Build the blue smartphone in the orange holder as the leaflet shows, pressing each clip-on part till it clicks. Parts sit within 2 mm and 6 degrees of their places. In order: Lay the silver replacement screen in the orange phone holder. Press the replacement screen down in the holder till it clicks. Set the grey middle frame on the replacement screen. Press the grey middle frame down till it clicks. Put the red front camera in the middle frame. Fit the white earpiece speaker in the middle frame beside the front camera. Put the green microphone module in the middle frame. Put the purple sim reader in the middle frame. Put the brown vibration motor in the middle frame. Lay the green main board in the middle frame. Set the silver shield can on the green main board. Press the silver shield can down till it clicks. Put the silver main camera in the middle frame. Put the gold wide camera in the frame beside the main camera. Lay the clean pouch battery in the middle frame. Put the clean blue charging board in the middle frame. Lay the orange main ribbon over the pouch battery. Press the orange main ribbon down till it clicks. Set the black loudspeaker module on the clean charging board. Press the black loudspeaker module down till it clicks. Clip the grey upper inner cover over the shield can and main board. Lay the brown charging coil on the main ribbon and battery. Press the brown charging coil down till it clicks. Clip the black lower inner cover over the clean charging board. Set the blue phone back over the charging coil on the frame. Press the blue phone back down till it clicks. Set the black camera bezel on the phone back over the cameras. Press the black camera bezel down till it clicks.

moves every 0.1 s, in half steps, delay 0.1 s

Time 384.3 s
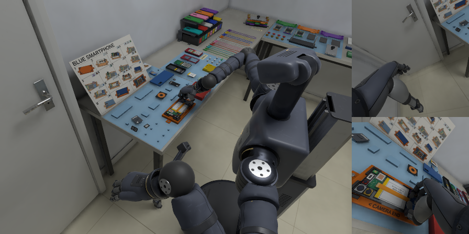C544 R525694481495600501422496562004t518532606i519559608m507544565r490541558l479541553e607637519 L483645318500600500593500462096t515512623i521394624m504394625r487393622l472396602e547635253

R500494500i499502500m500500506l500498505
R502496500t500501500m499500506r500500502
Rm499500504r500500502
Rl500500502
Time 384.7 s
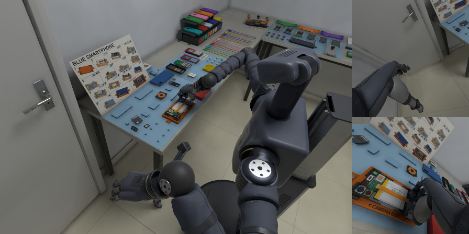C544 R525693481495600501422496562006t517532606i518562608m507544571r490541561l478540557e607636519 L483645318500600500593500462096t515512623i521394624m504394625r487393622l472396602e547635253

R500500500m500500502r500500502
Rr500500502
R498500498t500504500i501495500r500499504l501500501
R493500491t500505500i501494500r500499503
R487502480500500498500i501494499
